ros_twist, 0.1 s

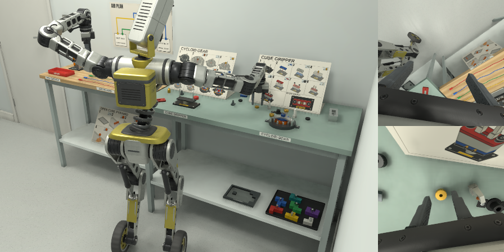R 441 -545 34, 0 0 -100, 11 -99 0, 42. L 285 425 317, 0 0 -100, 91 41 0, 110. Base. Camera -1472 -601 778, 88 22 -43, 24 -97 0

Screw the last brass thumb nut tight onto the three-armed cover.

right_twist: {linear: {x: -0.002, y: 0.000, z: -0.052}, angular: {x: 0.01, y: 0.01, z: 0.07}}
right_gripper: {position: 0.042}
left_twist: {linear: {x: 0.000, y: 0.000, z: 0.000}, angular: {x: 0.00, y: 0.00, z: 0.00}}
left_gripper: {position: 0.110}
cmd_vel: {linear: {x: 0.000, y: 0.000}, angular: {z: 0.00}}
